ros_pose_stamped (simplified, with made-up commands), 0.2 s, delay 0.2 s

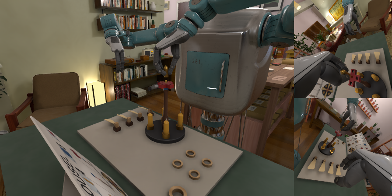R 407 -268 230, 0 0 -100, 42 91 0, 35, tips 15 22 124, 21 72 125, 4 72 125. L 395 1 254, 1 0 -100, -71 71 0, 5, tips 15 -35 124, 24 -56 125, 5 -54 125. Base. Camera 842 392 382, -63 -69 -36, -74 68 -2
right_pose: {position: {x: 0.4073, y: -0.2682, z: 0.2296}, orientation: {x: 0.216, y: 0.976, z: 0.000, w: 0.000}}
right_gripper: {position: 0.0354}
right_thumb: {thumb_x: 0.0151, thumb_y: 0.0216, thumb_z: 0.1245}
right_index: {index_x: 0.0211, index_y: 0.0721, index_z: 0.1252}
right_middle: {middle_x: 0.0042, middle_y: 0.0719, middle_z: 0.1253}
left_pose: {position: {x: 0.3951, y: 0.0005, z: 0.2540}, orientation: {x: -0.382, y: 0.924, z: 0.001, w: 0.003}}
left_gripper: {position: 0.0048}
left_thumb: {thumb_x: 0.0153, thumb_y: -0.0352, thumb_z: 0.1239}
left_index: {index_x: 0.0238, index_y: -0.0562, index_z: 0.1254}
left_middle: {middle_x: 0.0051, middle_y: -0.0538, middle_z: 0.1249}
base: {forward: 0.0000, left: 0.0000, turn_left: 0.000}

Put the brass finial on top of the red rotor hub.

right_pose: {position: {x: 0.4074, y: -0.2683, z: 0.2298}, orientation: {x: 0.216, y: 0.976, z: 0.000, w: 0.001}}
right_thumb: {thumb_x: 0.0152, thumb_y: 0.0213, thumb_z: 0.1245}
right_index: {index_x: 0.0210, index_y: 0.0713, index_z: 0.1256}
right_middle: {middle_x: 0.0042, middle_y: 0.0721, middle_z: 0.1253}
left_pose: {position: {x: 0.3941, y: 0.0000, z: 0.2495}, orientation: {x: -0.382, y: 0.924, z: 0.001, w: 0.002}}
left_gripper: {position: 0.0000}
left_thumb: {thumb_x: 0.0173, thumb_y: -0.0566, thumb_z: 0.1155}
left_index: {index_x: 0.0217, index_y: -0.0443, index_z: 0.1213}
left_middle: {middle_x: 0.0051, middle_y: -0.0439, middle_z: 0.1200}
